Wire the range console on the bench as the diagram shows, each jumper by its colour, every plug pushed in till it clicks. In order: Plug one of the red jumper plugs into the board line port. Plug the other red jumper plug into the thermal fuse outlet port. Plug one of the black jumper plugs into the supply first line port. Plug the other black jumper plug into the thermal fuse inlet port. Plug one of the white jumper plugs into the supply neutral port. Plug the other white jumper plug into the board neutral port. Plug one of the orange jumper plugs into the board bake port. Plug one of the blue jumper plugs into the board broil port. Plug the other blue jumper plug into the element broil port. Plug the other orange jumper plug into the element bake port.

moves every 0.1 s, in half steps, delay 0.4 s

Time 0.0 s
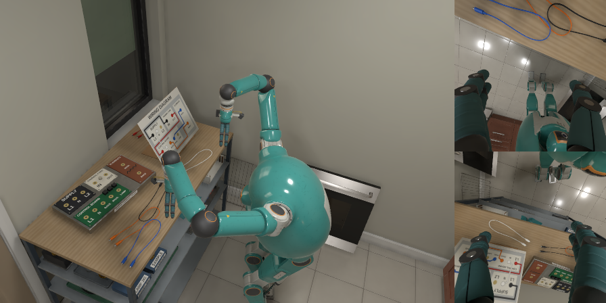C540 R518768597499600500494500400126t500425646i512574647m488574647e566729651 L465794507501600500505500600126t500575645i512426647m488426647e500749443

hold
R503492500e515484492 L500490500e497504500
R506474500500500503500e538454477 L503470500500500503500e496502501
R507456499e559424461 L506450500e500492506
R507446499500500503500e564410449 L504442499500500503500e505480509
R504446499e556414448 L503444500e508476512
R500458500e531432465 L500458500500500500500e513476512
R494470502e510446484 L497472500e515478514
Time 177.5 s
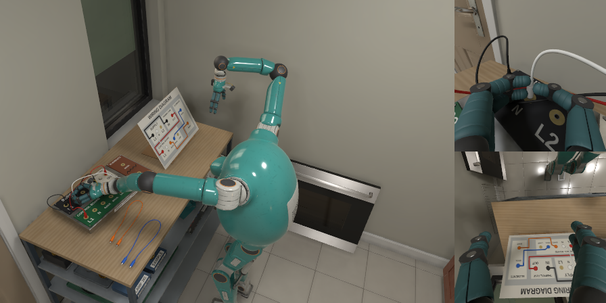C540 R509765658499600500462500408126t500425646i512574647m488574647e582720665 L342834544403523488487499599004t500512630i512493630m488489632e441772512

hold
L506536500500502494500
L503524500
L500512500500500497500
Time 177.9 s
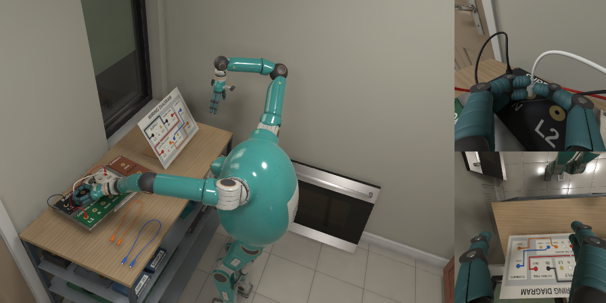C540 R509765658499600500462500408126t500425646i512574647m488574647e582720665 L342835544404524488488499599004t500512630i512493630m488489632e441773512

L499510498500500500500
hold
hold
hold
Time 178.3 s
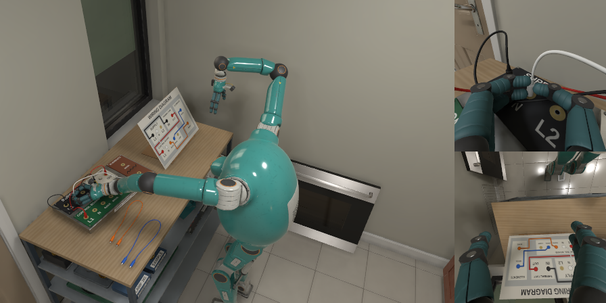C540 R509766658500600500462500408126t500425646i512574647m488574647e582720665 L342835544404524488488499599004t500512631i512493631m488489632e441773512

hold
Lt500486489i500509493m500512492
Lt500498497i500497498m500501497
Lt500507500i500489500m500493499
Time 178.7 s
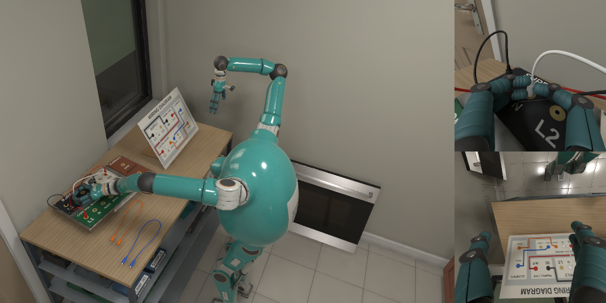C540 R509765658499600500462500408126t500425646i512574647m488574647e582720666 L342835544404524488488499599004t500512631i512493631m488489632e440773512

Lt500508501i500488501m500492500
Lt500509500i500488501m500491500
L502506499i500495501m500492501
Lt500504499i500499500m500493501
L507506499i500501500
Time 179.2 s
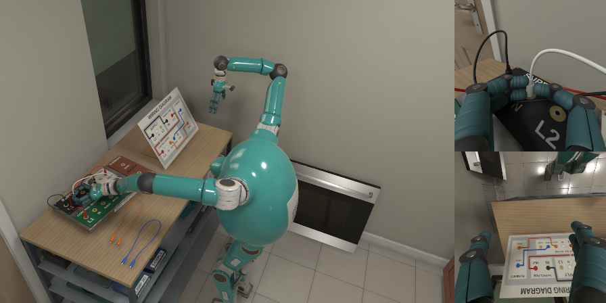C540 R509765658499600500462500408126t500425646i512574647m488574647e582720666 L342836544404524488488499599010t500515629i512488630m488487630e441773512

L544498504e497466497
L580486507500500497500t500500501
L587458509502500487500t500499500
L573430508504498478500t500494498i500504498m500504498
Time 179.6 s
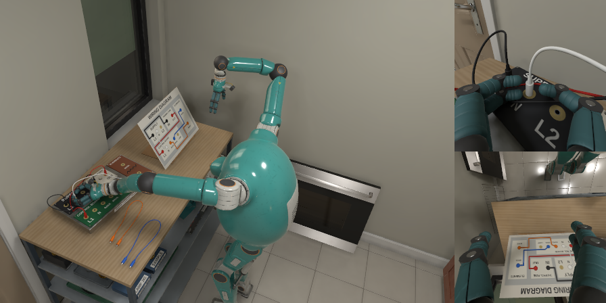C540 R509765658499600500462500408126t500425646i512574647m488574647e582720666 L342836544404524488488499599024t500522629i512480631m488481630e441773512

L545400506502498475500t500490496i500507497m500508497
L527388506502496475500t500499500i500500501m500503500e520390469
L537398521504490465500t500499500i500501500m500501500
L564424537504484456500t500504503i500496502m500498502
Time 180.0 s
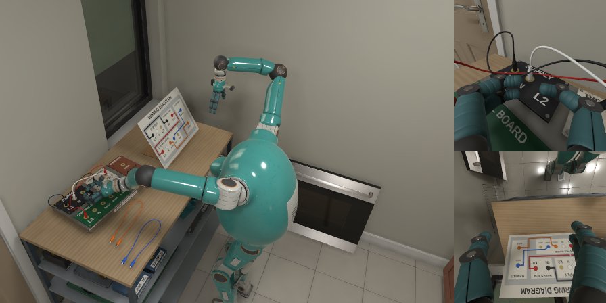C540 R509765658499600500462500408126t500425646i512574647m488574647e582720666 L358829546405530489488499599025t500522629i512481631m488478631e440760509

L589452553506486455500m500499501
L602476559506488458500
L608490560505488463500t500501500i500499500
L608496560505490469500
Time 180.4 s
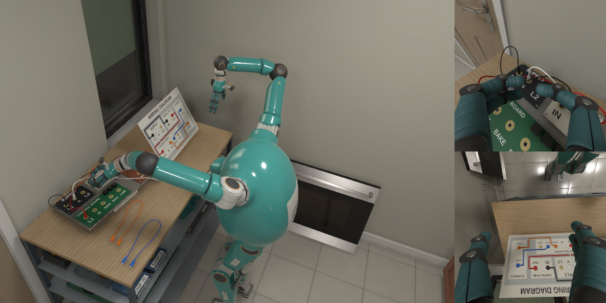C540 R509765658499600500462500408126t500425646i512574647m488574647e582720665 L367808549416552485483500598016t500517628i512484630m488482630e444737503

L609502561505492469500
L609504561506494471500e514488541
L607512558505496472500
L607518558506496473500
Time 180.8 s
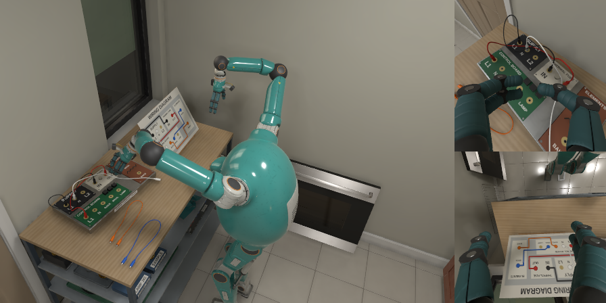C540 R509765658499600500462500408126t500425646i512574647m488574647e582720665 L390803562435574481474502597020t500519629i512482631m488482630e448728507

L605526559506496473500
L601540555505498472500
L589562550506500471500
L574580542506498473500
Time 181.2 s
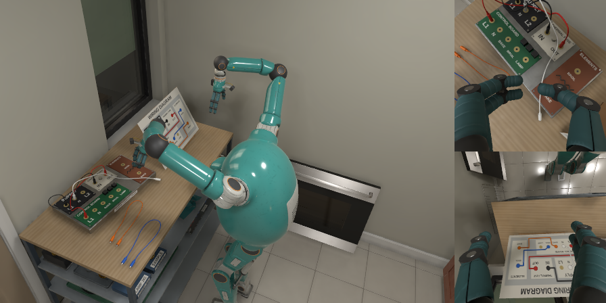C540 R509765658499600500462500408126t500425646i512574647m488574647e582720666 L414805575453587482471504596020t500519629i512482631m488482630e451726515

L547600526506498479500
L523608514504500486500
L508598506503500492500e492554518
L501574502
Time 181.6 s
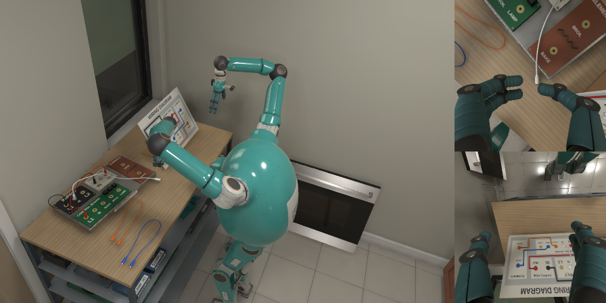C540 R509765658499600500462500408126t500425646i512574647m488574647e582720666 L436815587472595485471506595021t500519629i512482631m488482630e451731524

L500540500
L500512500
hold
hold
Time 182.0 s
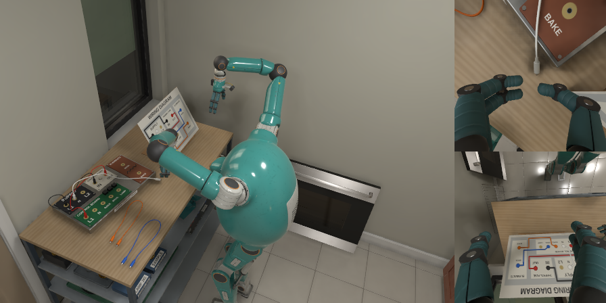C540 R509765658499600500462500408126t500425646i512574647m488574647e582720666 L441837590482597487470507595021t500519629i512482631m488482630e449745530

L496506501500510500500
L490512504499522498500
L487514503500528497500
L489512502500528497500
L490512501500528497500
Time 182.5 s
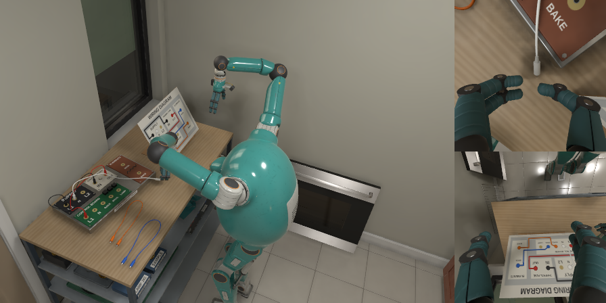C540 R509765658499600500462500408126t500425646i512574647m488574647e582720666 L441840590481598488471506595021t500519629i512482631m488482630e449747531

L490514501500526497500
L486518499500518497500
L485522498500510500500
L486522496500504500500
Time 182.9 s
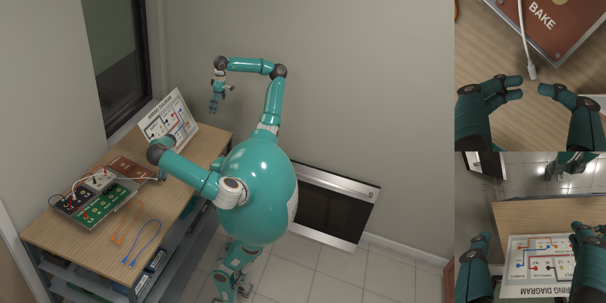C540 R509765658499600500462500408126t500425646i512574647m488574647e582720666 L439842590481598491486507599021t500519629i512482631m488482630e448750529

L490516498
L493510498
hold
hold
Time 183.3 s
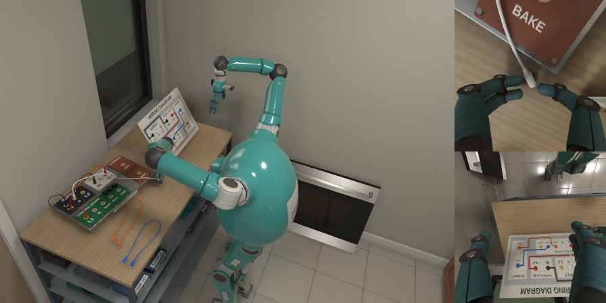C540 R509765658499600500462500408126t500425646i512574647m488574647e582720666 L436846590482598494503507600021t500519629i512482631m488482630e446753528

hold
Lt500495500i500505500m500505500
hold
Lt500495500i500505500m500505500
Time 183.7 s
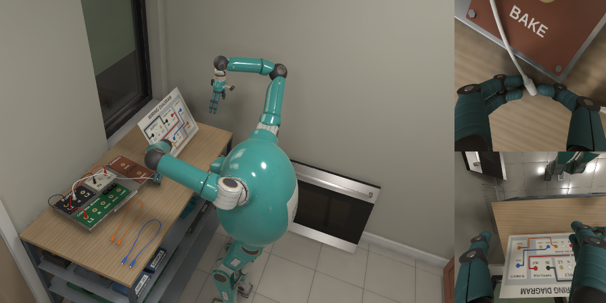C540 R509765658499600500462500408126t500425646i512574647m488574647e582720666 L435849590482598494504507600021t500519629i512482631m488482630e446755528

Lt500502500i500499500m500505500
Li500499500m500505500
Lt500502500m500505500
Lm500505500
Lm500505500
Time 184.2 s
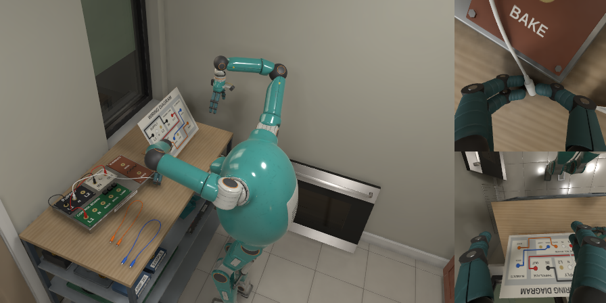C540 R509765658499600500462500408126t500425646i512574647m488574647e582720666 L435849590482598494504507600012t500515630i512485631m488487630e446755528

Lt500497499i500502499m500501499
Lt500493497i500505498m500503498
Lt500490495i500508496m500505496
Lt500491495i500508496m500506496
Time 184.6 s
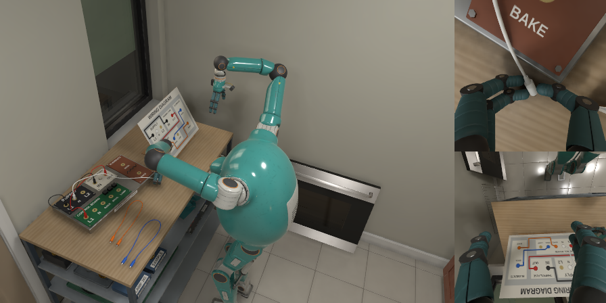C540 R509765658499600500462500408126t500425646i512574647m488574647e582720666 L435849590482598494504507600012t500518630i512484631m488492631e446755528

Lt500491496i500508497m500508496
hold
Lt500491495
hold
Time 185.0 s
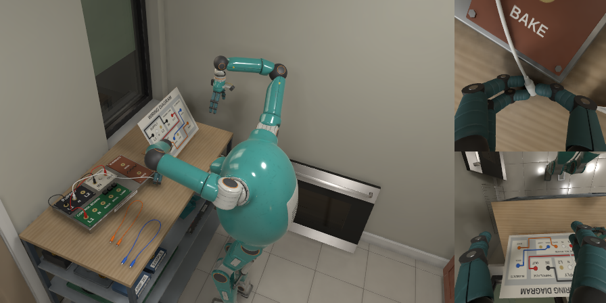C540 R509765658499600500462500408126t500425646i512574647m488574647e582720666 L435849590482598494504507600008t500515629i512486630m488493630e446755528

hold
L513498499505500488500
L527496500510498475500
L528498499513498470500
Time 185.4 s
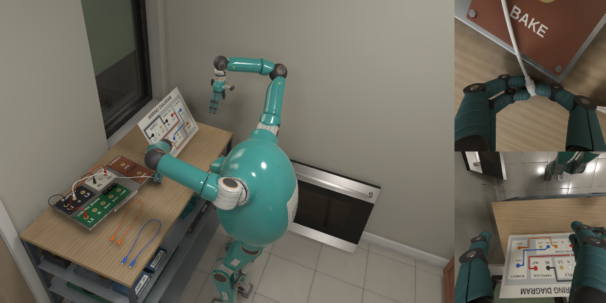C540 R509765658499600500462500408126t500425646i512574647m488574647e582720666 L435849590482598494504507600007t500515629i512487630m488493630e446754528

L527500500515500468500
L527502500514500467500
L525502502512500468500
L525504502512502474500
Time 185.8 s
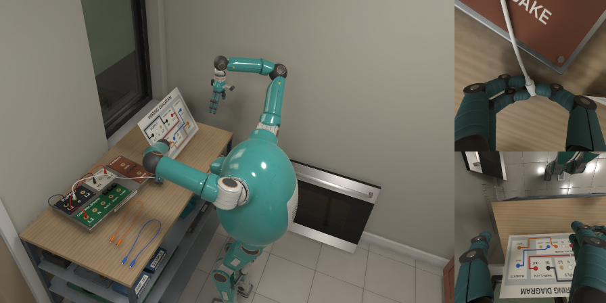C540 R509765658499600500462500408126t500425646i512574647m488574647e582720666 L439848590493600499503501600007t500515629i512487630m488493630e445756525

L524506500510502478500
L516504500
L506504500502500496500
hold
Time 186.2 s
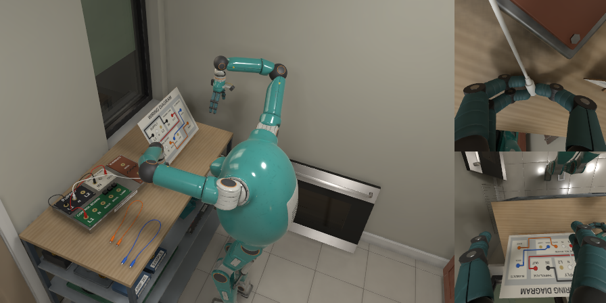C540 R509765658499600500462500408126t500425646i512574647m488574647e582720666 L445848591517598509502491600007t500515629i512487630m488493630e441762517

hold
Lt500493496i500504499m500506497
Lt500498499i500501500m500502499
Lt500501500i500499500m500499500
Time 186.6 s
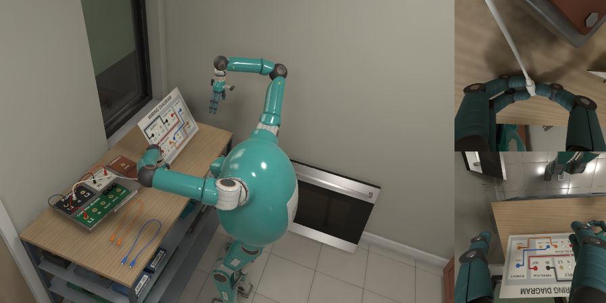C540 R509765658499600500462500408126t500425646i512574647m488574647e582720666 L448849591525596512502487599007t500515629i512488629m488493630e441765514

Lt500502500i500498500m500498500
Lt500503500i500496501m500497500
Lt500504500i500495501m500496500
Lt500504500i500492502m500490500
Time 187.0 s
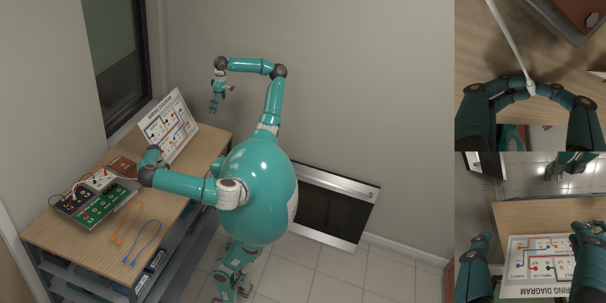C540 R509765658499600500462500408126t500425646i512574647m488574647e582720666 L448849591525596512502487599008t500516630i512488629m488493630e441765514

Lt500501500i500491503
Li500490504
Li500491504
Li500491504
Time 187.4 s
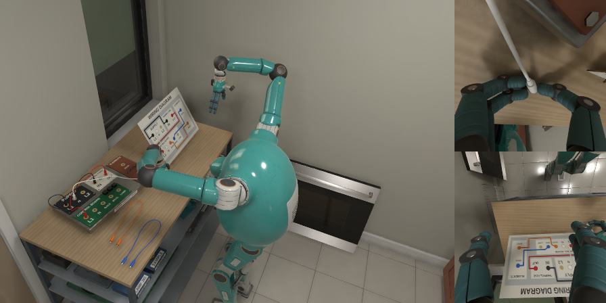C540 R509765658499600500462500408126t500425646i512574647m488574647e582720666 L448849591525596512502487599014t500519630i512486628m488489630e441765514

Li500491504
L500502497
L500486497i500492505
L500470497497496500500
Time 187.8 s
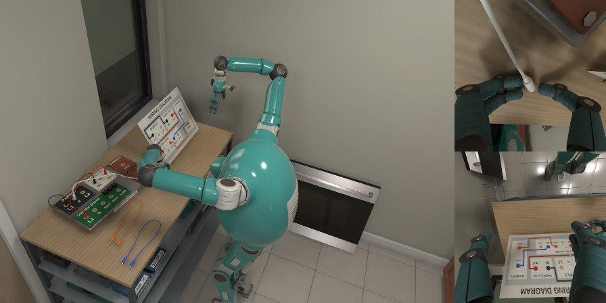C540 R509765658499600500462500408126t500425646i512574647m488574647e582720666 L448849591524596512502487599021t500520630i512481629m488482630e441765514

L500462500492480499500i500500501
L501464502485464498500i500507498
L501474502482458497500
L500484503480460496500i500506498
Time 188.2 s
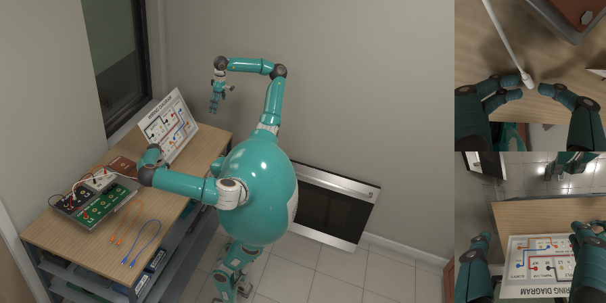C540 R509765658500600500462500408126t500425646i512574647m488574647e582720666 L448847591524596512502487599025t500520630i512474633m488481631e441764514

L498492501483466496500
L500496500489476496500
L500498500495486497500
hold
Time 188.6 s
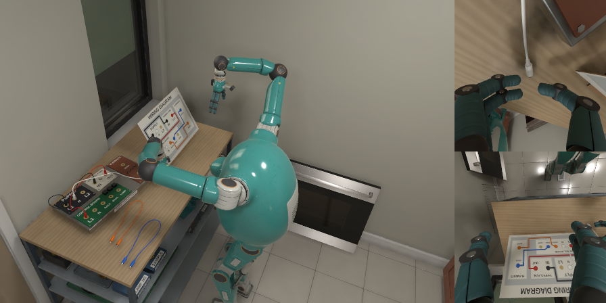C540 R509765658499600500462500408126t500425646i512574647m488574647e582720666 L448840591523597507476499597022t500520630i512479631m488481631e441758516

hold
L496506498495502512500
L492514497490504522500
L492518497490504525500e514476528
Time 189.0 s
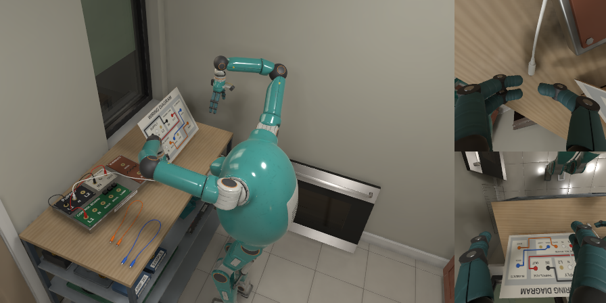C540 R509765658499600500462500408126t500425646i512574647m488574647e582720666 L448839591525597503461507592021t500520630i512481631m488481631e442757519

L492522497490504525500
L492524497493504519500
L490530495
L492526497500500503500
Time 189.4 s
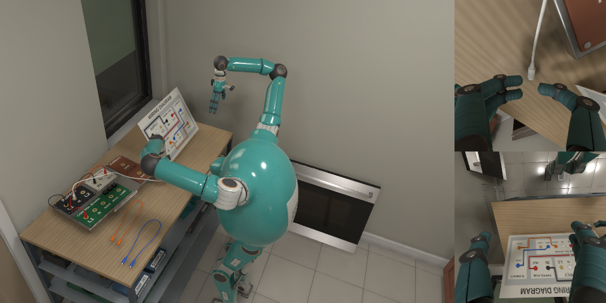C540 R509765658499600500462500408126t500425646i512574647m488574647e582720666 L447841590515599499462507592021t500520630i512481631m488481631e443755521

L495518497
L499508498
hold
hold
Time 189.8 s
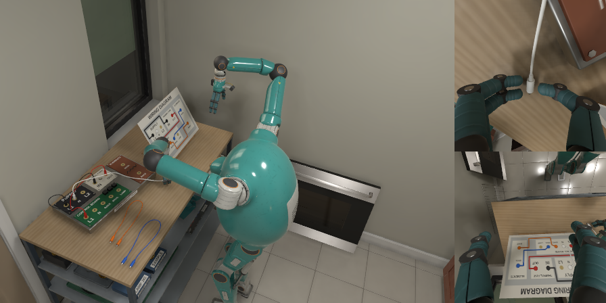C540 R509765658499600500462500408126t500425646i512574647m488574647e582720666 L444847589504600494463507593021t500520630i512481631m488481631e445754526

Lt500497500i500504500m500504500
Lt500496500i500505500m500505500
Lt500496500i500505500m500505500
Lt500496500i500505500m500505500
Lt500497500i500505500m500505500
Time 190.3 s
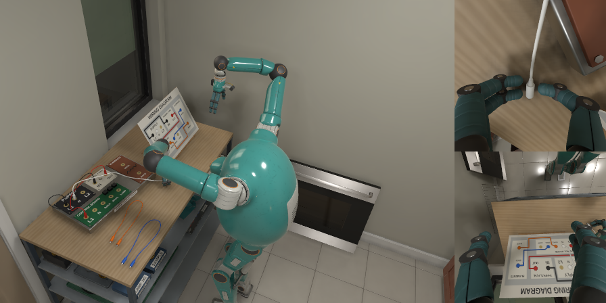C540 R509765658499600500462500408126t500425646i512574647m488574647e582720666 L444848589504600494463507593021t500520630i512482631m488481630e445755526

Lt500496500i500505500m500505500
Lt500496500i500505500m500501500
Lt500500499i500501500
Lt500494495i500505496m500506497
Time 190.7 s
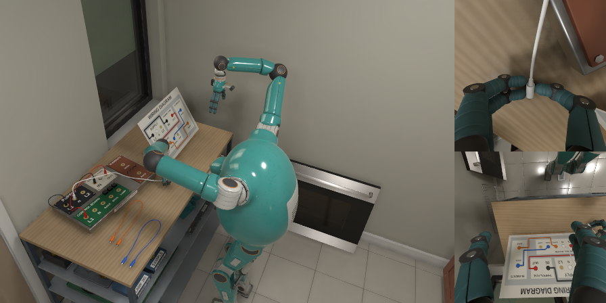C540 R509765658499600500462500408126t500425646i512574647m488574647e582720666 L444848589504600494463507593010t500515630i512488631m488487631e445755526

Lt500487490i500511492m500512493
Lt500483487i500514490m500515490
Lt500483488i500515491m500515491
Li500514492
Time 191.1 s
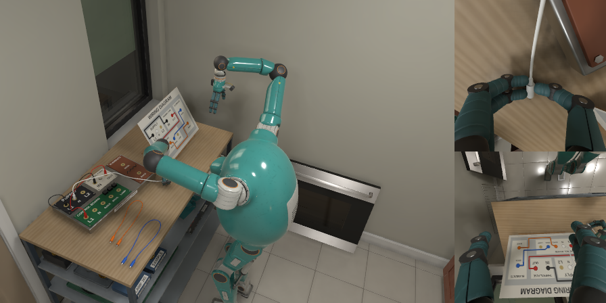C540 R509765658499600500462500408126t500425646i512574647m488574647e582720666 L444848589504600494463507593007t500514630i512490632m488489631e445755526

Lt500483488
Lt500482488m500516491
L497496497498500501500
L480478477495498510500
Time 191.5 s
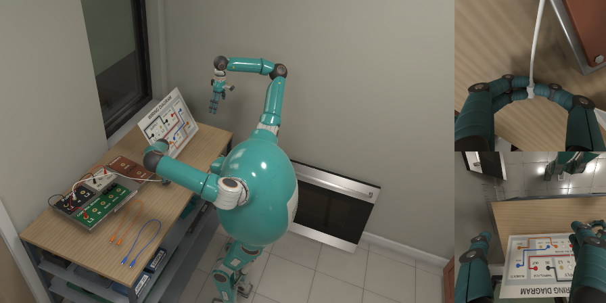C540 R509765658499600500462500408126t500425646i512574647m488574647e582720666 L444848589504600494463507593004t500513629i512492629m488490630e445755526

L460454458493496519500
L447440443488494529500
L441440432482494537500i500515491
L440442428480494541500
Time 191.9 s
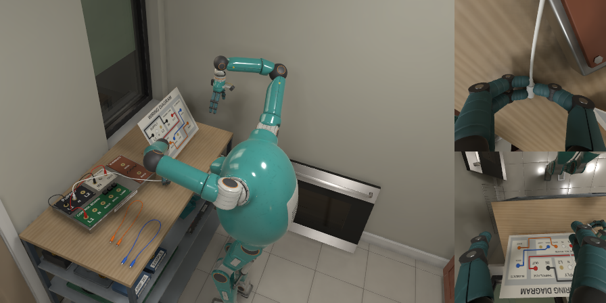C540 R509765658499600500462500408126t500425646i512574647m488574647e582720666 L443848588502600493463507593004t500512629i512492630m488490631e445755526

L437444428480494541500
L434448428482496540500
L430452426480496538500e516454488
L425456427481498536500
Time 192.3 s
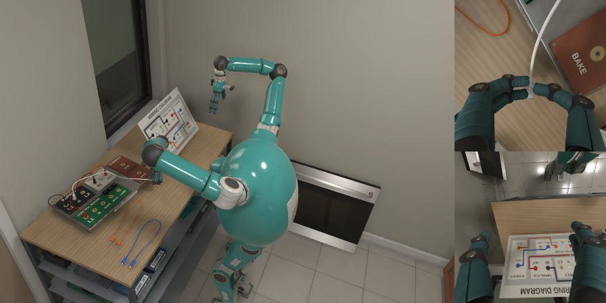C540 R509765658499600500462500408126t500425646i512574647m488574647e582720666 L431835575479596483458507590004t500512629i512492630m488490631e446742520

L422460430482498534500
L419468432482500531500
L415470434484502530500e489508470
L414474435484502530500e480522459
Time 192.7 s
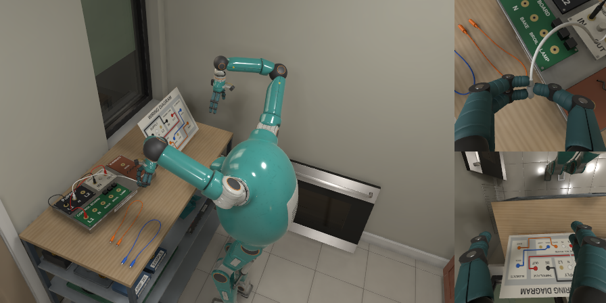C540 R509765658499600500462500408126t500425646i512574647m488574647e582720666 L415824558453583469453506588004t500512629i512492630m488490631e449731516

L411480435485502529500e477530459
L406490439485504529500e476542460
L406496444485506532500e476554460
L419526456485506532500e474572480
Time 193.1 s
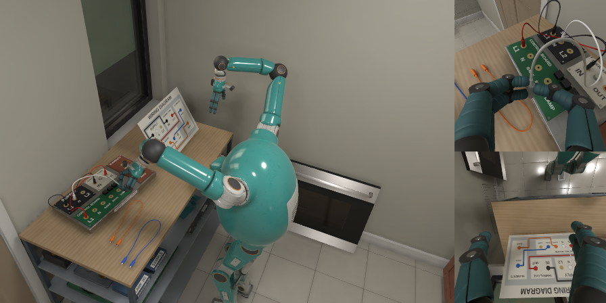C540 R509765658499600500462500408126t500425646i512574647m488574647e582720665 L396816543435565461452505588004t500512629i512492630m488490631e449729511

L438558469485506529500
L465568488489506523500
L487558501495504515500
L498538501
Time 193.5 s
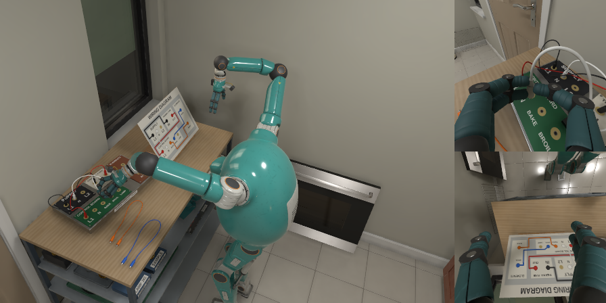C540 R509765658499600500462500408126t500425646i512574647m488574647e582720666 L376814530422544456454505588004t500512629i512492630m488490631e443738502

hold
hold
hold
hold
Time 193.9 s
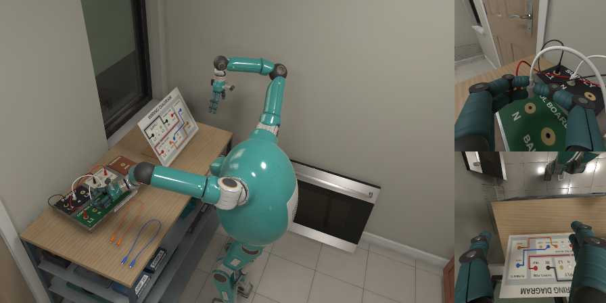C540 R509765658499600500462500408126t500425646i512574647m488574647e582720666 L369827527415530456456504590004t500512629i512492630m488490631e440753505

hold
L504512502498500501500
L507522505
L505524503500500503500
L500520500
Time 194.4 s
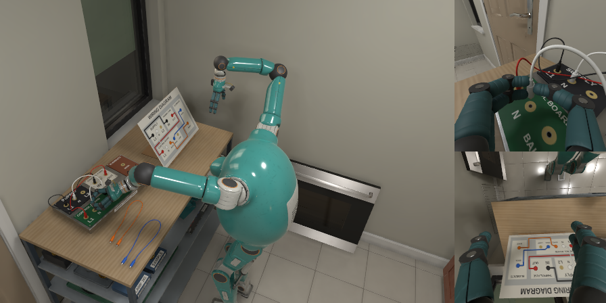C540 R509765658499600500462500408126t500425646i512574647m488574647e582720666 L369827527415530457456504590004t500512629i512492630m488490631e440754506

L499518498500500500500
L500516500
L503516500
L506520500500500497500
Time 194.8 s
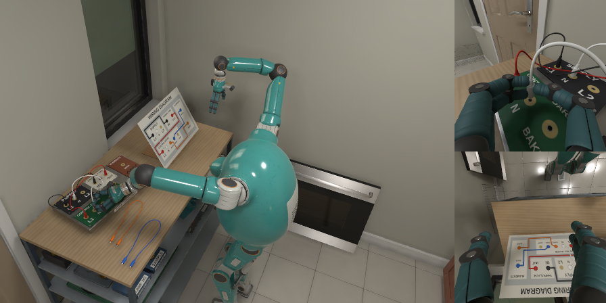C540 R509765658499600500462500408126t500425646i512574647m488574647e582720666 L370831527414528457456504590004t500512629i512492630m488490631e440758507

L507522499500500494500
L509526498499502493500
L509530498
L510536496
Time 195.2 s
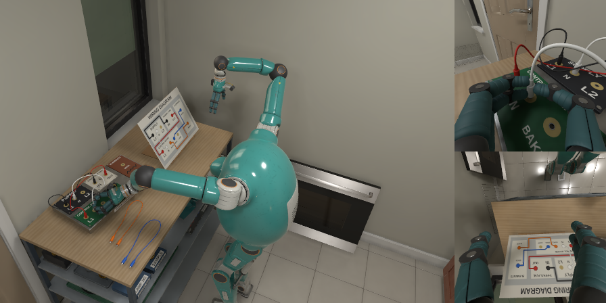C540 R509765658499600500462500408126t500425646i512574647m488574647e582720666 L370834527414528456456504590004t500512629i512492630m488490631e440760508

L509534498500500494500
L509530498
L506520498t500481486m500517489
L503510497500500497500
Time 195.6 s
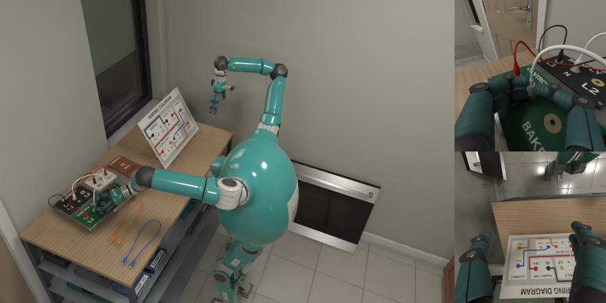C540 R509765658499600500462500408126t500425646i512574647m488574647e582720665 L370836528414529457456505590004t500513630i512492630m488490631e440761508

hold
hold
hold
hold
